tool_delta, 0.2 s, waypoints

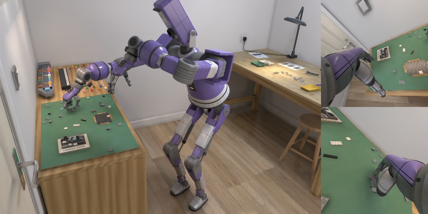R -528 742 1416, 0 100 0, -79 0 -61, 4, tips 18 33 107, 18 59 108, 7 44 68, -10 40 60. L -202 515 1225, 0 100 0, 74 0 67, 96, tips 15 12 123, 21 -106 124, 4 -106 125, -13 -107 122. Base. Camera 766, 0 46 89, 100 0 0

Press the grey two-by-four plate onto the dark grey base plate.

R500500490500500500496t500504497i501494497m500500498r500501498 L500500500
